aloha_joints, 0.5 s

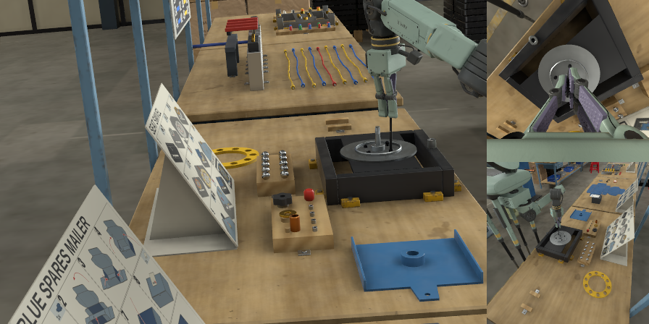R joints -70 102 58 132 56 103 149, 514 -6 172, -3 -4 -100, 64 77 -5, 3. Torso joints 618. Base. Camera 797 1758 614, 4 -96 -29, -100 -1 -9
[-1.214, 1.785, 1.010, 2.300, 0.978, 1.798, 2.602, 0.03, 0.618, 0.000, 0.000, 0.000]

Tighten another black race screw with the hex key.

[-1.221, 1.793, 1.005, 2.300, 0.972, 1.791, 2.569, 0.00, 0.618, 0.000, 0.000, 0.000]
